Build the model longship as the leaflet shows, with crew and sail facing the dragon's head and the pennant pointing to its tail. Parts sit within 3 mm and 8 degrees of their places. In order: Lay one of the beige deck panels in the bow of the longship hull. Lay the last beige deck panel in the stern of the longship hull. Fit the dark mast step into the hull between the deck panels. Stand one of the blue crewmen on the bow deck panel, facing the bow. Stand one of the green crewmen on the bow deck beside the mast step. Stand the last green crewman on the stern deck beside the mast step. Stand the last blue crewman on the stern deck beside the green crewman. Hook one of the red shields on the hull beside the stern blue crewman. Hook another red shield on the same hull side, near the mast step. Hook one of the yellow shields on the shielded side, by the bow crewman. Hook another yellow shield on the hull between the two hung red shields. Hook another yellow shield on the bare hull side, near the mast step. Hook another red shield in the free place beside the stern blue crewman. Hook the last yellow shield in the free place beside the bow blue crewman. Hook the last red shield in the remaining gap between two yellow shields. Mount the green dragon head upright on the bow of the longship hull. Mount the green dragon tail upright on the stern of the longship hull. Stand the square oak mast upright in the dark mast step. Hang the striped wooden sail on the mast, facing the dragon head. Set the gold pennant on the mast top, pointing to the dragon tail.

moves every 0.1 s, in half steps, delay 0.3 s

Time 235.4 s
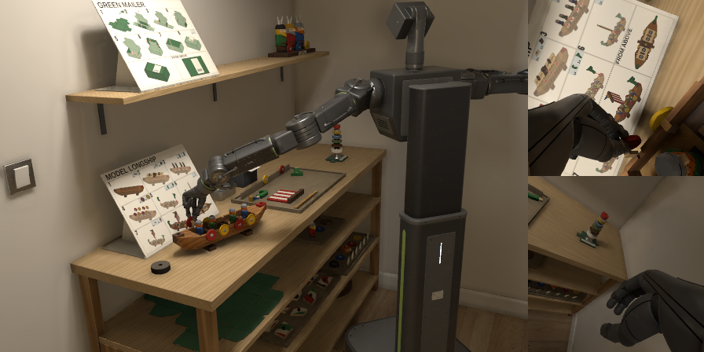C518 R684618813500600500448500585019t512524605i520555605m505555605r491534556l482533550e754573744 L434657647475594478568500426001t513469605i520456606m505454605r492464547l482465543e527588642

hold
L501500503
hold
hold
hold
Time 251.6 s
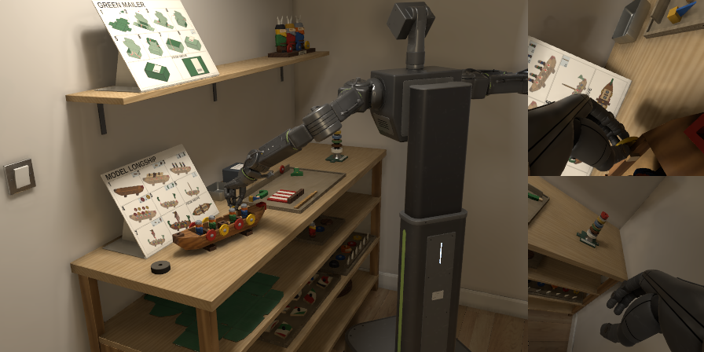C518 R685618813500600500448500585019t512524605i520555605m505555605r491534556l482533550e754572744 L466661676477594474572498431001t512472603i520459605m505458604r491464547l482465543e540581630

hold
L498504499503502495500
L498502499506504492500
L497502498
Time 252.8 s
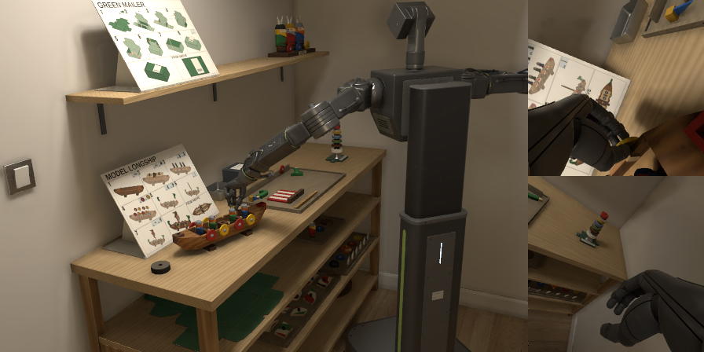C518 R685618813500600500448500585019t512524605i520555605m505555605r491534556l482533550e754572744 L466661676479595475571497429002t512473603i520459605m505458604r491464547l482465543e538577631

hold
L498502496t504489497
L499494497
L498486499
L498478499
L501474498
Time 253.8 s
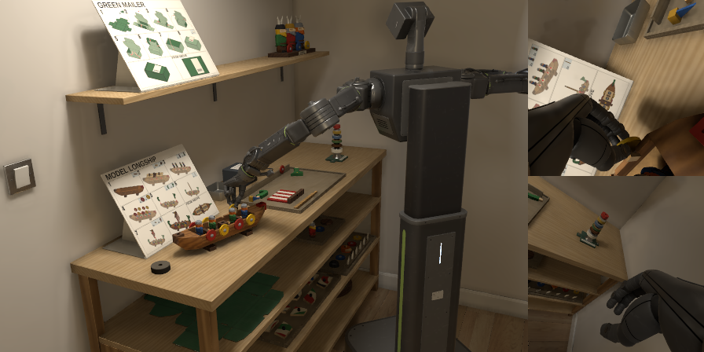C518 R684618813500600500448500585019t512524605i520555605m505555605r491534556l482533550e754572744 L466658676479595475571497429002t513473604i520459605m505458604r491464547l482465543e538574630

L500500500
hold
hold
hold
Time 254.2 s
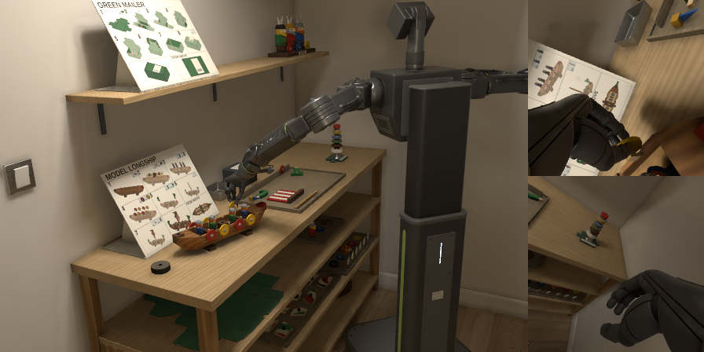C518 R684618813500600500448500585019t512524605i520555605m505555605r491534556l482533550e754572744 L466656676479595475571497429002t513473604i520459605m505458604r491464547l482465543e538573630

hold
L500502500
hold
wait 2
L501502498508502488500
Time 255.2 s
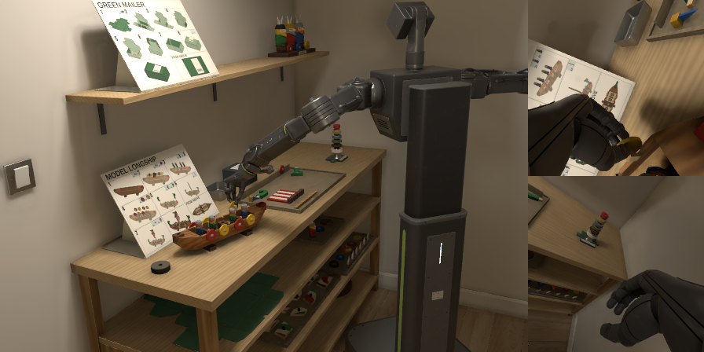C518 R685618813500600500448500585019t512524605i520555605m505555605r491534556l482533550e754572744 L466657676482596477570496429002t513473604i520459605m505458604r491464547l482465543e535568633

L496512495511500488500e412428616
L499516497508500491500e431460595
L503516499
L501510498
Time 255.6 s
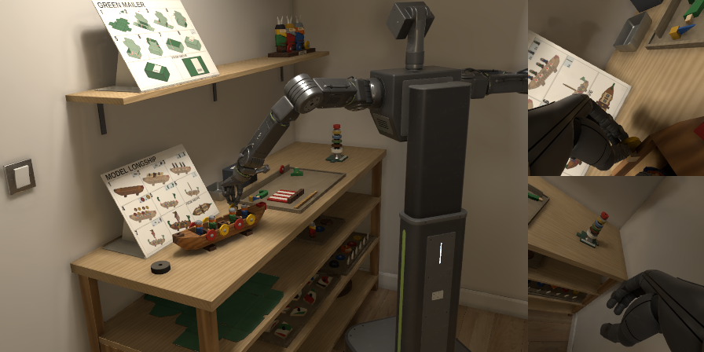C518 R684618813500600500448500585019t512524605i520555605m505555605r491534556l482533550e754572744 L465658676492599487569496427002t512473604i519459605m505458604r491464547l482465543e521552648

hold
L499500494
L496500495499500502500
L498502499492500509500e511510481
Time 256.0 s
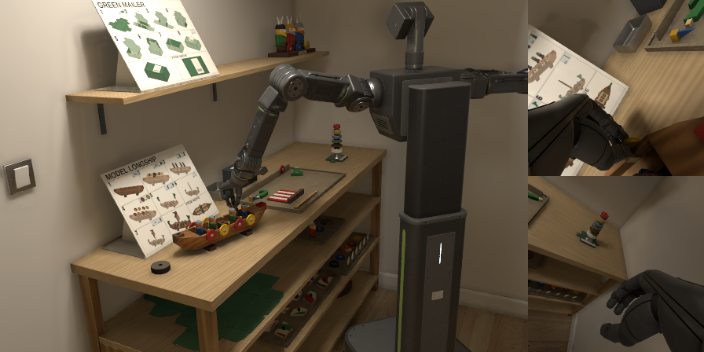C518 R684618813500600500448500585019t512524605i520555605m505555605r491534556l482533550e754572745 L465661676495599490569496427002t512473604i519459605m505458604r491464547l482465543e516551654

L504504505488500514500
L508506506483500518500e492492516
L510508507478500521500e468480558
L508508503478500519500e465482566
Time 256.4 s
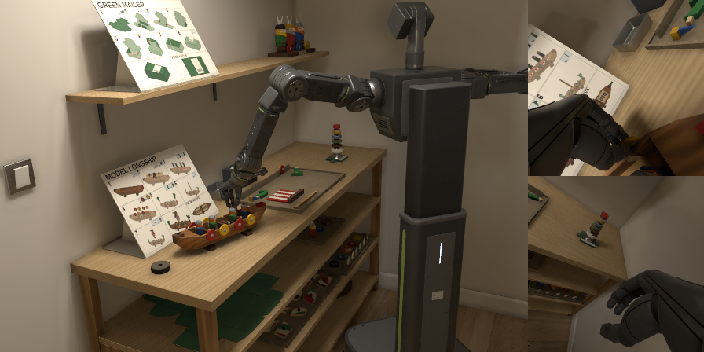C518 R685618813500600500448500585019t512524605i520555605m505555605r491534556l482533550e754572745 L464661676492599487569497427002t513473604i519459605m505458604r491464547l482465543e517552652

L506508502484498513500
hold
hold
hold
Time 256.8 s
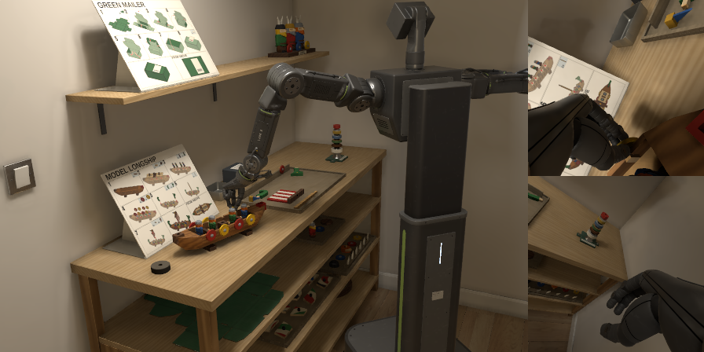C518 R684618813500600500448500585019t512524605i520555605m505555605r491534556l482533550e754572744 L465662676481595476569496428002t512473604i519459605m505458604r491464547l482465543e513549661

hold
hold
hold
Lt500494499i500503499m500502499
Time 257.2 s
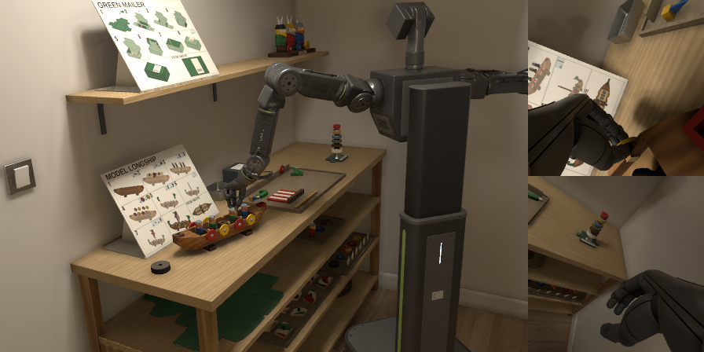C518 R685618813500600500448500585019t512524605i520555605m505555605r491534556l482533550e754572744 L466662676479594475570496428002t512473604i519459605m505458604r491464547l482465543e512549662

Lt501500500i500499500m500501500
Lt500501500m500499500
Lt500502500i500498501m500498500
L501500498t500501500i500496501m500497500
Lt500502500i500493502m500497500
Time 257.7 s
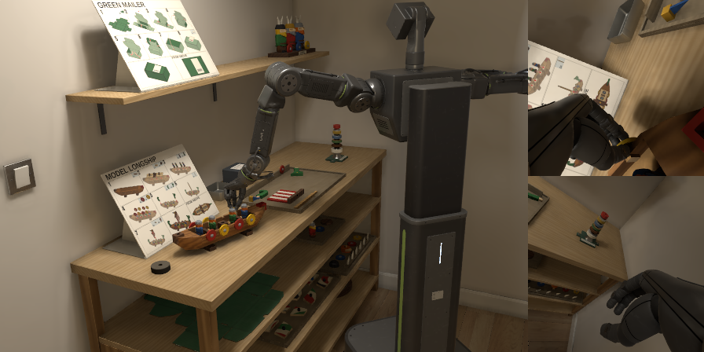C518 R685618813500600500448500585019t512524605i520555605m505555605r491534556l482533550e754572744 L466662676479594474570496428003t512474604i519459605m505458605r491464547l482465543e512549662

Lt500506500i500488501m500490500r500502502l500501502
Lt501506500i501488500r500502503l500501503
Lt501503500i501491499m500493501r500501506l501502504
Lt500499500i501496499r500501504l500500503
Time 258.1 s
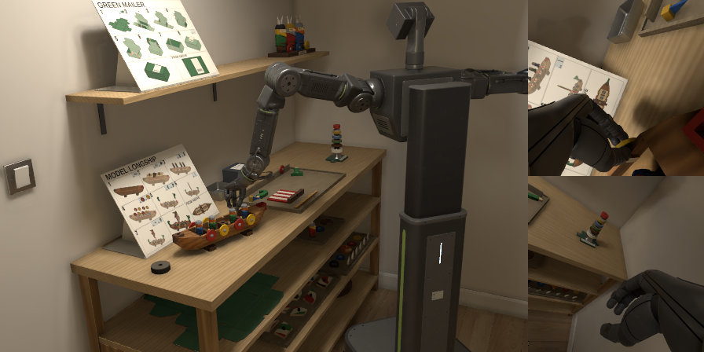C518 R684618813500600500448500585019t512524605i520555605m505555605r491534556l482533550e754572744 L466662676479595475570496428009t512476604i518455606m505454605r491464547l482465543e512549662

L500490500t500497500r500500504l501501503
L501474498t500496500r500500502
L507458512500508500500r500500502l501501502
L516446533498524499500l500500501
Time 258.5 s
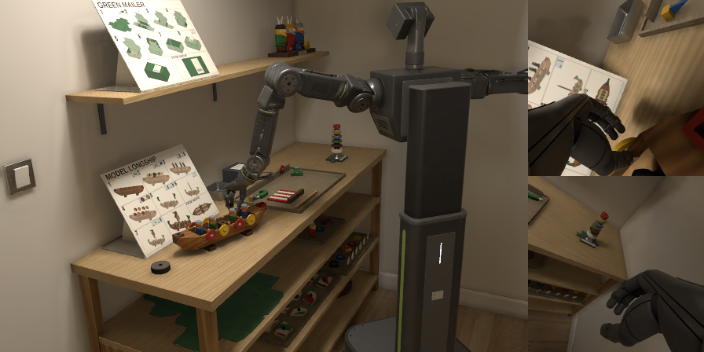C518 R684618813500600500448500585019t512524605i520555605m505555605r491534556l482533550e754572744 L466662676479595475570496428022t512480604i519445605m505446605r491466553l482466548e512549662

L529448568497546498500
L543458604495568497500
L554474631494586498500e512500479
L558484646494594498500e505524475
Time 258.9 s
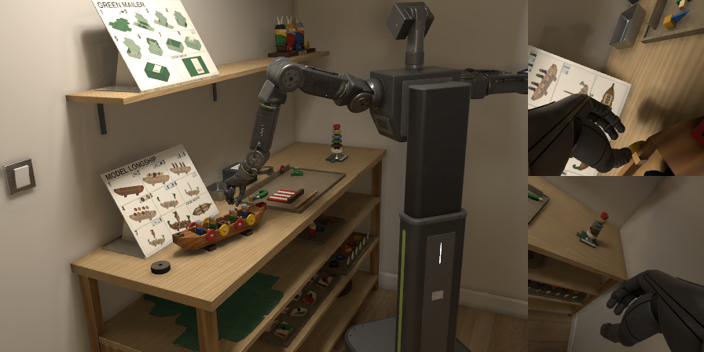C518 R684618813500600500448500585019t512524605i520555605m505555605r491534556l482533550e754572745 L467655680478594476564495423019t513477604i520445605m505446605r491466555l482467550e516542661

L559490649493598500500
L561494650493600500500
L559498651493600503500
L561498652495600504500
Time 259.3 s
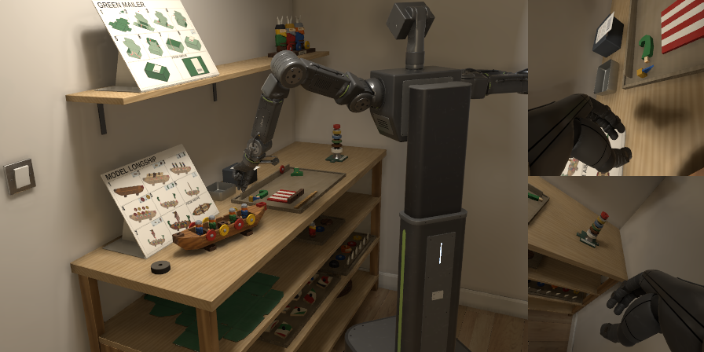C518 R684618813500600500448500585019t512524605i520555605m505555605r491534556l482533550e754572745 L476651702469594485519491402019t513477604i520445605m505446605r491466555l482467550e517544658

L561500652495600504500
L559500651495598504500
L558502650497598505500
L558502650498598506500
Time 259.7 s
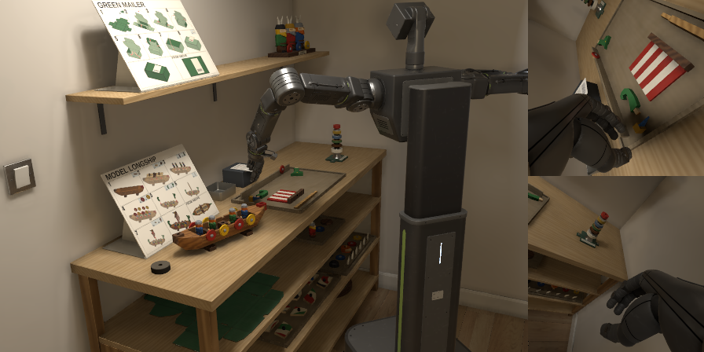C518 R684617813500600500448500585019t512524605i520555605m505555605r491534556l482533550e754572744 L486651728464593501462486409019t513477604i520445605m505446605r491466555l482467550e512560658

L559504649497598508500
L557504647499598509500
L555506643499596509500
L553504640502592508500e498546660
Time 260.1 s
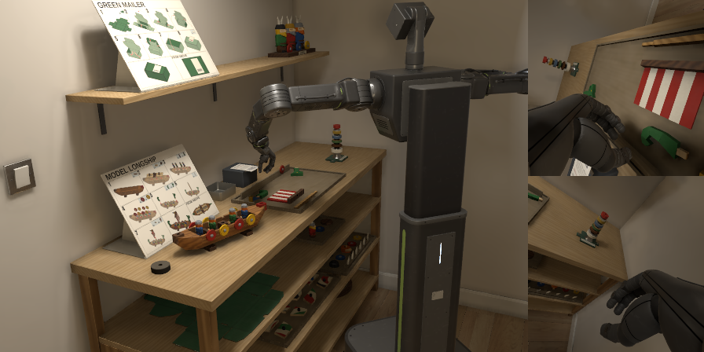C518 R684618813500600500448500585019t512524605i520555605m505555605r491534556l482533550e754572744 L496651756467592519418482446019t513477604i520445605m505446605r491466555l482467550e503572677

L549504627503584507500
L545502612503574507500
L538504591503560507500
L529502571502548504500
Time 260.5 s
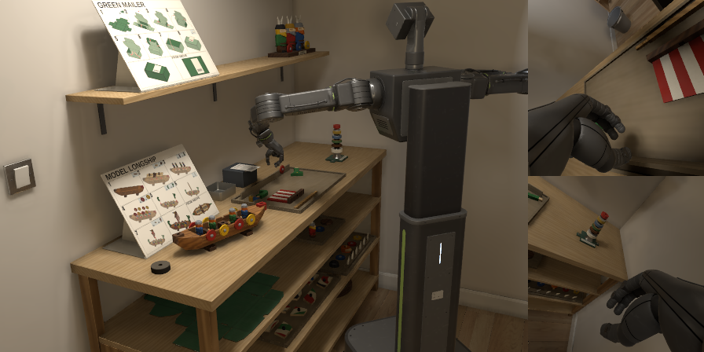C518 R684618813500600500448500585019t512524605i520555605m505555605r491534556l482533550e754572744 L505653781479591535403477500019t513477604i520445605m505446605r491466555l482467550e502580704

L519502547502532504500
L510500524502518501500
hold
hold
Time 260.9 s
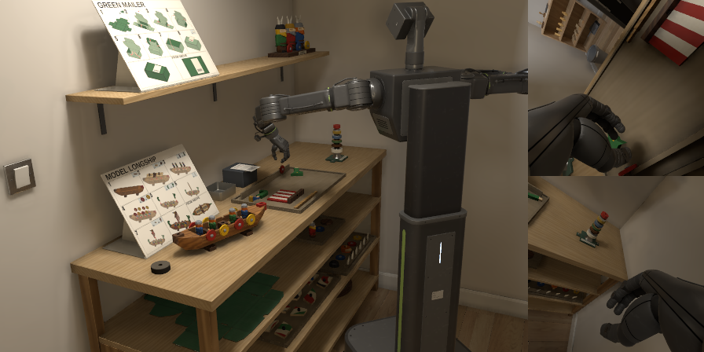C518 R685618814500600500448500585019t512524605i520555605m505555605r491534556l482533550e754572744 L512653798490591541409475534019t513477604i520445605m505446605r491466555l482467550e507584722

hold
hold
hold
hold
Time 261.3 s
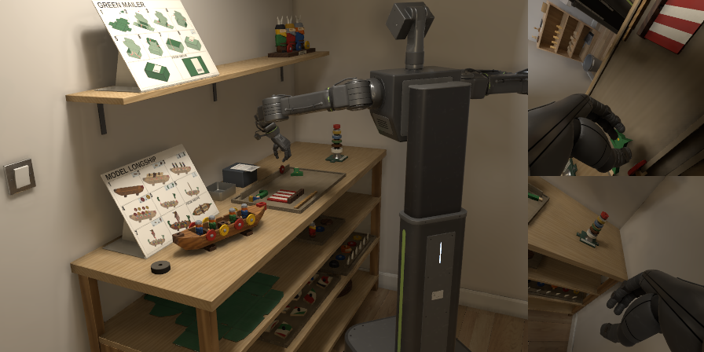C518 R685618813500600500448500585019t512524605i520555605m505555605r491534556l482533550e754572744 L513653800492590542411474539019t513477604i520445605m505446605r491466555l482467550e507585723

L498498496
hold
hold
hold
hold
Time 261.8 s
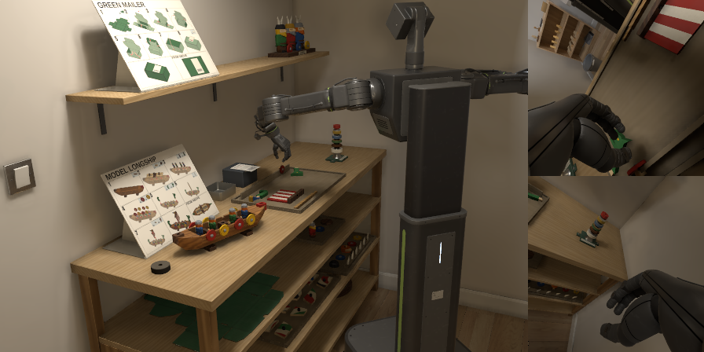C518 R685618813500600500448500585019t512524605i520555605m505555605r491534556l482533550e754572744 L513653800492590542411474538019t513477604i520445605m505446605r491466555l482467550e507585723

B504499500
B514495498
B526489497
B533487496
L505504511499500502500 B529488497
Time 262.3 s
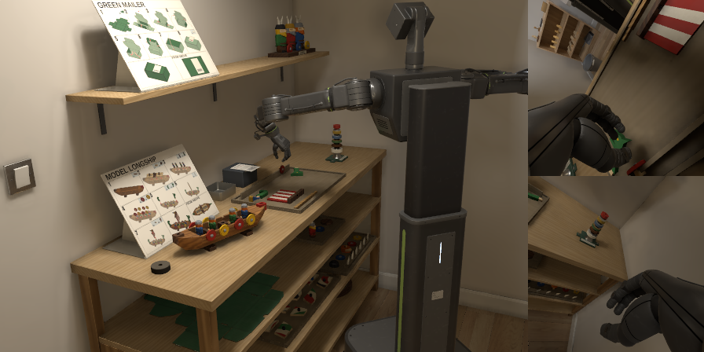C518 R685617814500600500448500585019t512524605i520555605m505555605r491534556l482533550e754572746 L512653800492590543411474538019t513477604i520445605m505446605r491466555l482467550e507585726

B517493498
L500496490
hold
hold
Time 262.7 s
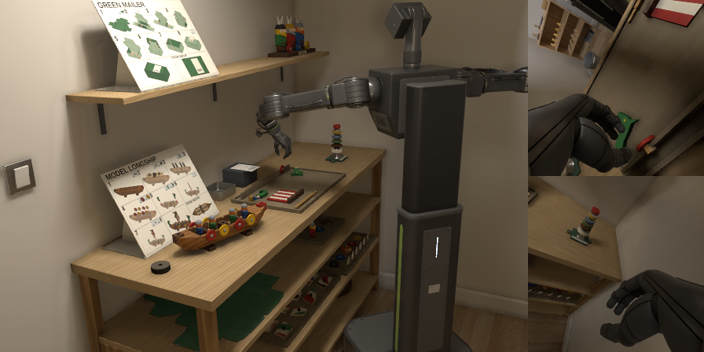C518 R687619829500600499449501586019t512524605i520555605m505555605r491534556l482533550e756572757 L515654817492591542412474539019t513477604i520445605m505446605r491466555l482467550e509585739

hold
hold
hold
hold
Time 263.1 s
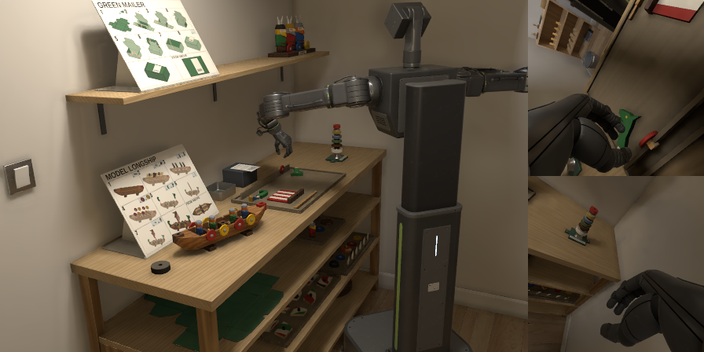C518 R687617825500600501449499586019t512524605i520555605m505555605r491534556l482533550e756572757 L515653813492590543412473539019t513477604i520445605m505446605r491466555l482467550e509585738

hold
hold
hold
hold
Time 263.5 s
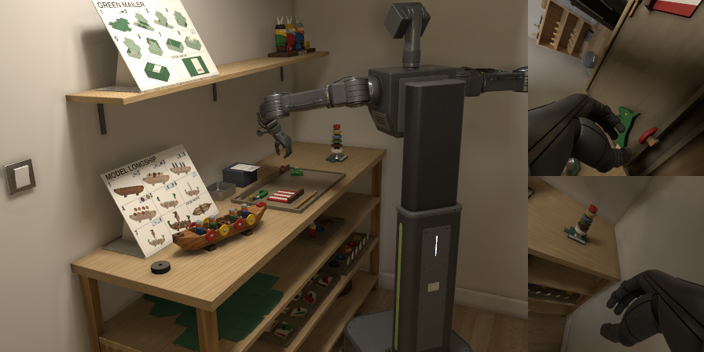C518 R687618828500600500449500586019t512524605i520555605m505555605r491534556l482533550e756572757 L515654816492590542412474539019t513477604i520445605m505446605r491466555l482467550e509585738

hold
L497514501t500501500i500499500m500498500
L494528501
L493538500m500499500
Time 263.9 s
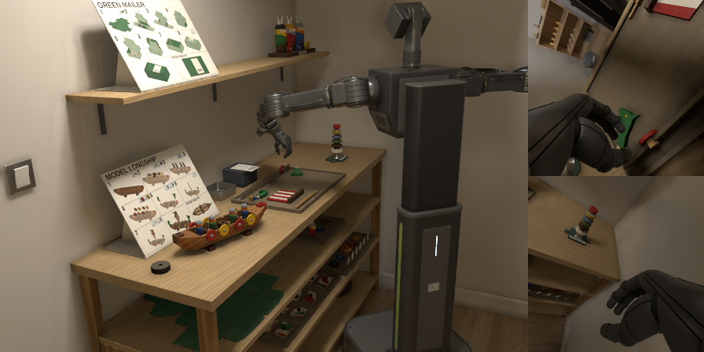C518 R687618827500600500449500586019t512524605i520555605m505555605r491534556l482533550e756572757 L515654815492590542412474539019t513477604i520445605m505446605r491466555l482467550e509585739

L496534499
L498524499
hold
L501502498
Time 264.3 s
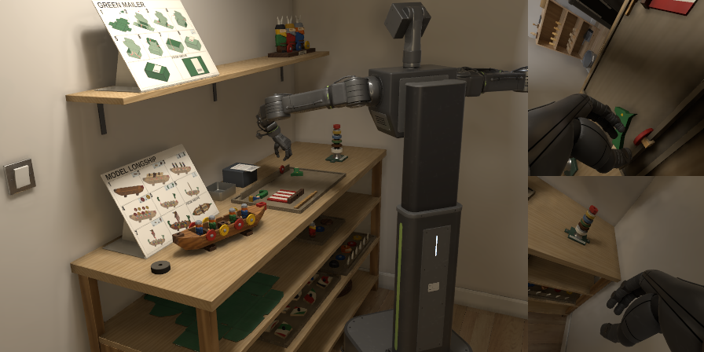C518 R687618827500600500449500586019t512524605i520555605m505555605r491534556l482533550e756572757 L514658815492590542412474539021t513477604i520444605m505444605r491466555l482467550e510588741

hold
hold
hold
L499514497
L501530496
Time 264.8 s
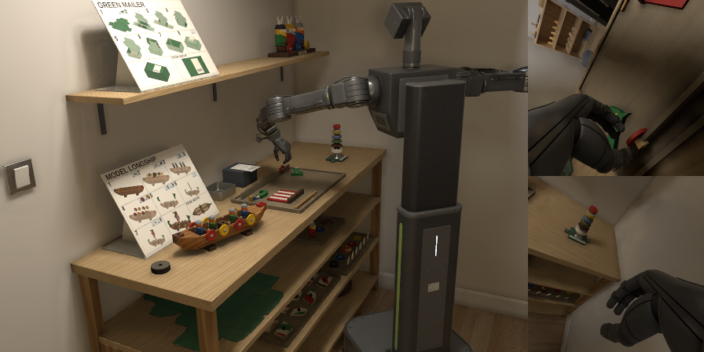C518 R687618827500600500449500586019t512524605i520555605m505555605r491534556l482533550e756572757 L514661816492590542412474539021t513477604i520444605m505444605r491466555l482467550e511588741

L501540496
L501534498
L499522497
hold
hold
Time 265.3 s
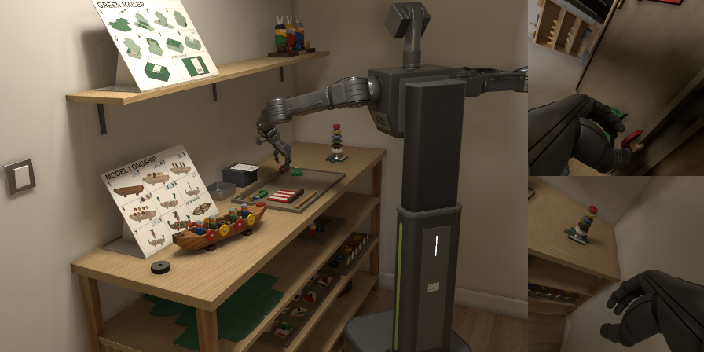C518 R687618827500600500449500586019t512524605i520555605m505555605r491534556l482533550e756572757 L514666815492590542412474539021t513477604i520444605m505444605r491466555l482467550e512591742

hold
Lt500498500i500503500m500503500
Lt500496500i500505500m500505500
Lt500496500i500505500m500505500
Lt500496500i500505500m500505500
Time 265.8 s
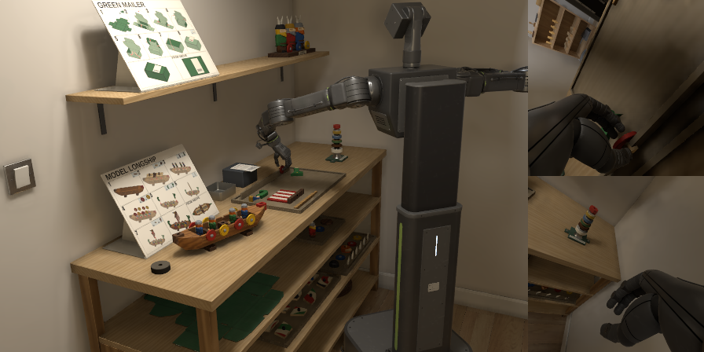C518 R687618827500600500449500586019t512524605i520555605m505555605r491534556l482533550e756572757 L514668815492590542412474539021t513477604i520444605m505444605r491466555l482467550e512592742

Lt500497500i500505500m500505500
Lt500497500i500505500m500506500
Lt500496501i500506500m500506500
Lt500496500i500504500m500501499
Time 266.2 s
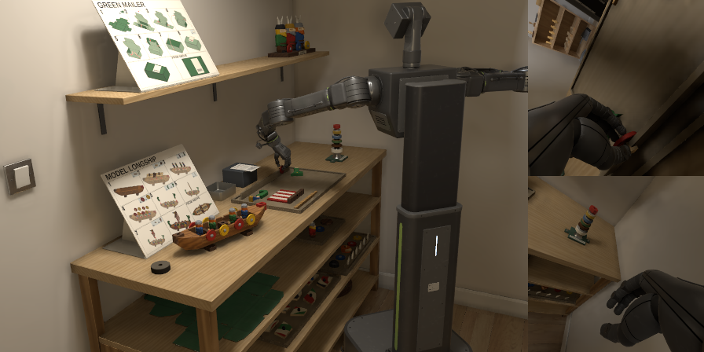C518 R687618827500600500449500586019t512524605i520555605m505555605r491534556l482533550e756572757 L514668815492590542412474539010t513473604i520450606m505451606r491466555l482467550e512592742

Lt500497499i500502499m500502498
Lt501493497i499504498m500504497r500500499l500500499
Lt501489496i498506497m500507497r500500497l501500498
Lt501489496
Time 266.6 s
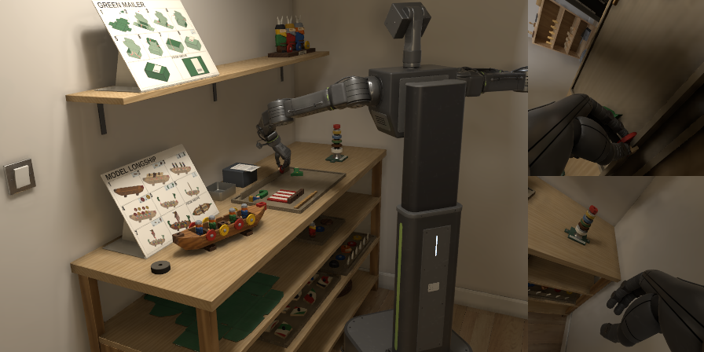C518 R687618827500600500449500586019t512524605i520555605m505555605r491534556l482533550e756572757 L514667815492590542412474539004t513471605i520454606m505454606r491466555l482467550e512592742

L499496497r500500498l501500498
L499484497r500500498l501500498
L501468498r500500498
L506446502500492500500r500500498l500500498
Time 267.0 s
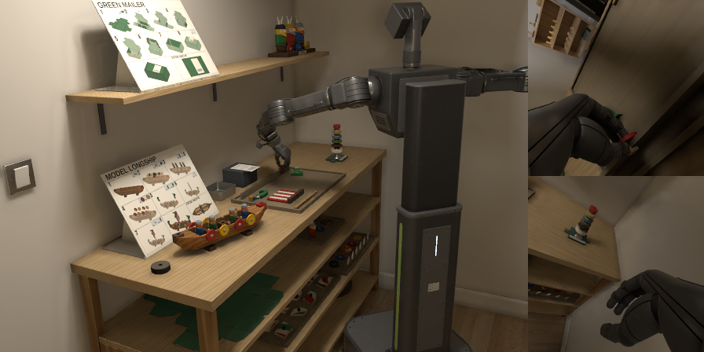C518 R687618827500600500449500586019t512524605i520555605m505555605r491534556l482533550e756572757 L514668815492590542412474539003t513470604i520454605m506455605r492466553l482467548e512592742

L514432505499480497500e483466486
L528436512499458494500r500500498l500500498e483466479
L544448517498436492500e484470477
L556460521498418489500
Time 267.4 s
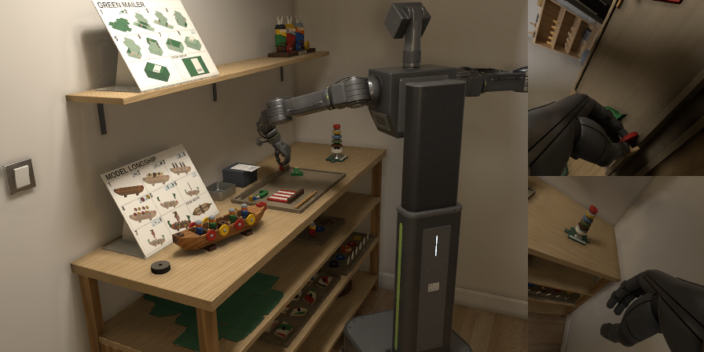C518 R687618827500600500449500586019t512524605i520555605m505555605r491534556l482533550e756572757 L514662816491590542411474537002t513469604i519455605m506455605r492466550l482467546e510588740

L561466524500410486500r500499499l500499499
L561472524503408485500
L561474524505408486500
L561474524505408486500
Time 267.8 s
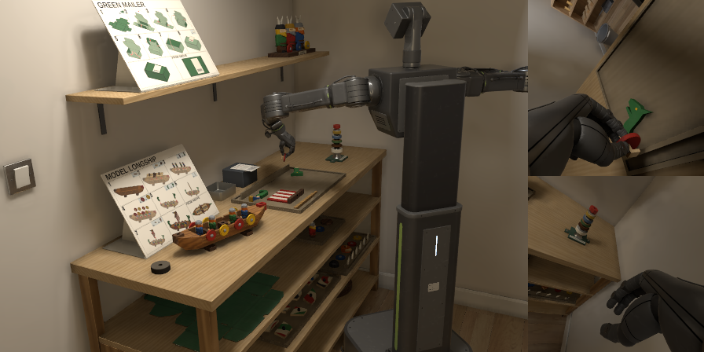C518 R687618827500600500449500586019t512524605i520555605m505555605r491534556l482533550e756572757 L521653819480591535402478501002t513469604i519454605m506455605r492467549l482467544e508583736

L561474524506408487500r500499499l500499499
L563476525509410487500
L561478524511410488500e512502532
L558478525513412492500
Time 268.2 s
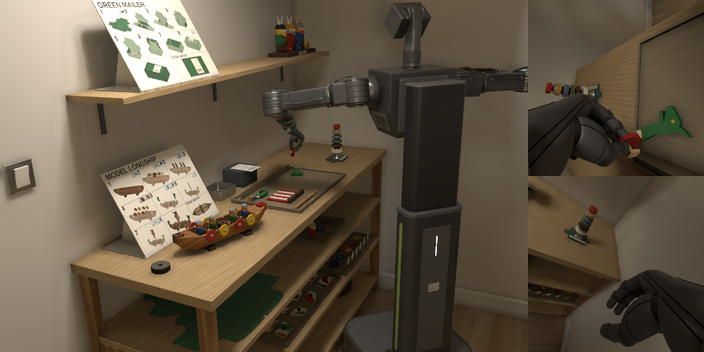C518 R687618827500600500449500586019t512524605i520555605m505555605r491534556l482533550e756572757 L531649823470593523415485449002t513469604i519454605m506455605r492466548l482466543e507581735

L553478526513416495500
L545480523512426496500
L538484519511436495500
L530488513509450497500
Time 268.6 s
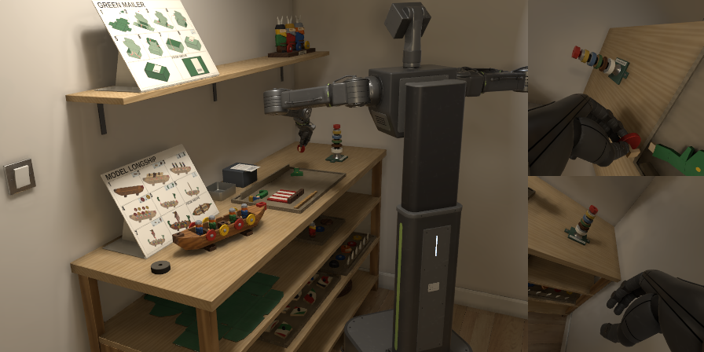C518 R687618827500600500449500586019t512524605i520555605m505555605r491534556l482533550e756572757 L542645827466594510452493412002t513469604i519454605m506455605r492465547l482465543e509582741

L523490508507462497500
L514494505504476501500
hold
hold
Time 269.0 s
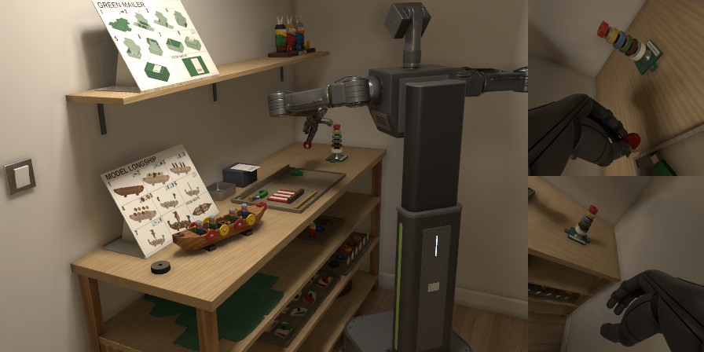C518 R687618827500600500449500586019t512524605i520555605m505555605r491534556l482533550e756572757 L548643830466594503487499401002t513469604i519454605m506455605r492465547l482465543e514586748

hold
hold
B498504506
B495510517
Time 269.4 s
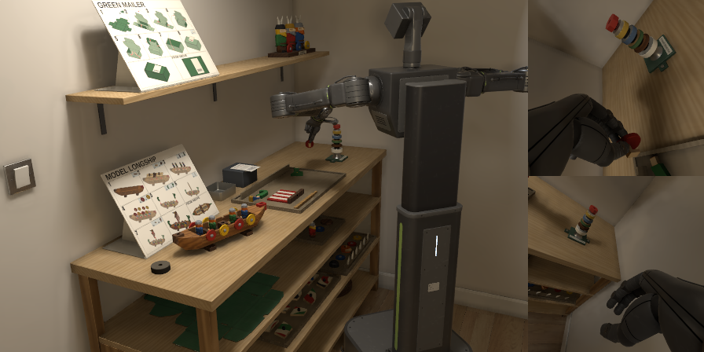C518 R687618827500600500449500586019t512524605i520555605m505555605r491534556l482533550e756572757 L550642831465594502495500400002t513469604i519454605m506455605r492465547l482465543e515587750

B490518529
B486526540
B483533551
B480538560
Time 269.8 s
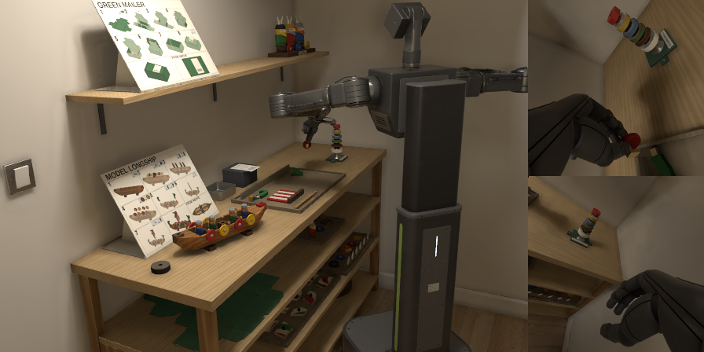C518 R680618827500600500445500584019t512524605i520555605m505555605r491534556l482533550e750572759 L542642825465594500499500400002t513469604i519454605m506455605r492465547l482465543e510587741

B476542568
B473545574
B472548578
B472549580
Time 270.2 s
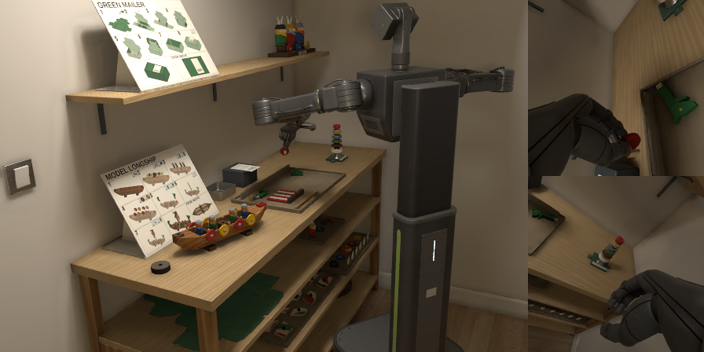C518 R646618820500600500432500573019t512524605i520555605m505555605r491534556l482533550e728572765 L511642794466594494516500401002t513469604i519454605m506455605r492465547l482465543e494587707

B471550581
B471549579
B473547576
B476543570
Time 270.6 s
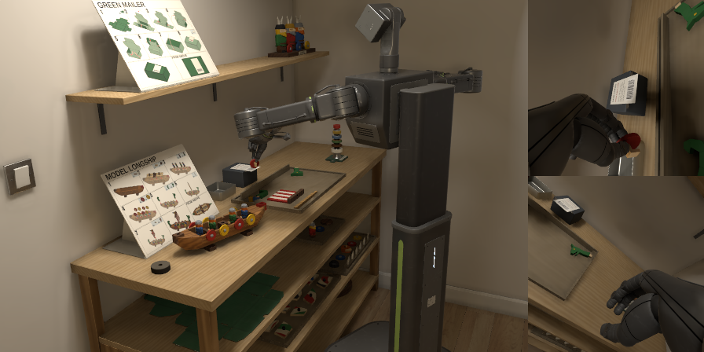C518 R604618802500600500417500555019t512524605i520555605m505555605r491534556l482533550e697572768 L478642746468594487538500408002t513469604i519454605m506455605r492465547l482465543e482587657

B478539563
B481534554
B485527545
B489521534
